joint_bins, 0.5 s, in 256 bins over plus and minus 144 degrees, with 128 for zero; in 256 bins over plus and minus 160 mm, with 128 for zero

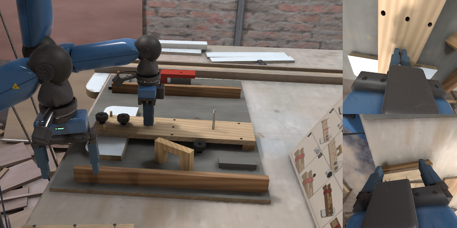R joints -13 -17 133 0 -113 -95, 320 -160 948, 6 1 -100, 95 31 6, 90. L joints 3 -10 111 0 -102 6, 375 233 863, 0 0 -100, 16 -99 0, 7. Torso joints 758. Base. Camera 654 -749 1411, -19 87 -46, 98 22 2

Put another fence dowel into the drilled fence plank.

128 128 128 128 128 128 245 128 128 128 128 128 128 53 128 128 128 128
